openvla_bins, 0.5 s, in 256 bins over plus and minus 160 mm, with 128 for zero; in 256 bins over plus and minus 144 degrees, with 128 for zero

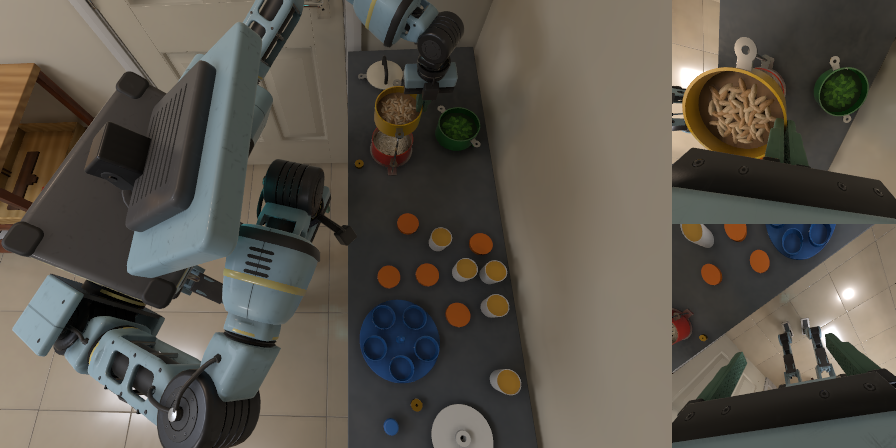R -45 20 689, 6 35 94, -37 88 -30, 110. L 217 -299 887, 5 32 95, 100 -1 -5, 4. Base. Camera 943, -6 -35 -94

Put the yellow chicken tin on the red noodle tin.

128 128 128 128 128 128 255 129 133 141 128 128 128 0 128 128 128
